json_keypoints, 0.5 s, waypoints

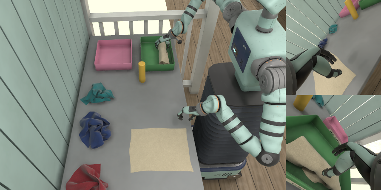R 391 -442 79, 7 -15 -99, 99 -7 9, 59, tips 12 4 104, 18 75 105, 3 75 105. L 331 177 108, 8 -2 -100, -96 28 -8, 29, tips 12 -19 105, 18 -60 105, 3 -60 106. Base. Camera 558 822 1067, -1 -65 -76, -100 4 -2
{"right": {"points": [381.8, -423.5, 196.8, 351.6, -438.7, 75.2, 429.8, -444.4, 81.9], "thumb": [12.4, 3.7, 104.5], "index": [17.8, 74.9, 105.5], "middle": [3.4, 74.9, 105.2]}, "left": {"points": [320.8, 180.1, 227.3, 307.3, 184.0, 105.7, 353.8, 170.5, 109.8], "thumb": [12.4, -18.6, 104.7], "index": [17.5, -59.8, 105.4], "middle": [3.4, -59.9, 105.6]}, "base": [0.0, 0.0, 0.000]}

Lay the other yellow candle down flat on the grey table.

{"right": {"points": [384.4, -426.7, 208.2, 351.2, -435.2, 85.4, 436.7, -442.6, 93.1], "thumb": [12.4, -1.3, 104.5], "index": [17.8, 79.9, 105.5], "middle": [3.4, 79.9, 105.3]}, "left": {"points": [320.8, 180.3, 227.5, 307.4, 184.0, 105.9, 353.8, 170.5, 110.0], "thumb": [12.5, -19.0, 104.2], "index": [17.5, -59.8, 105.3], "middle": [3.3, -60.0, 105.7]}}
